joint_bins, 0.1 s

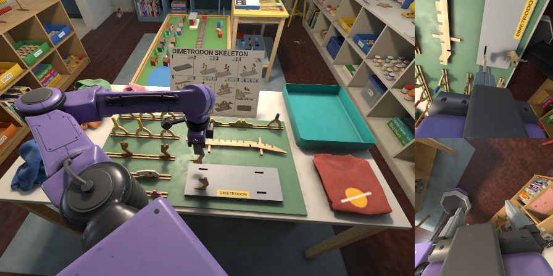R joints 153 6 -53 80 47 -94 -27, 416 -568 379, 0 0 -100, 0 -100 0, 94. L joints 95 98 81 135 -59 -107 25, 342 360 150, -1 1 -100, -73 -68 0, 5. Torso joints 724. Base. Head 47 50. Camera 103 56 675, 43 47 -77, 74 -68 0

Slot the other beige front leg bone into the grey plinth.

128 128 128 128 128 128 128 255 126 126 125 127 123 133 127 1 128 128 128 128 128 128
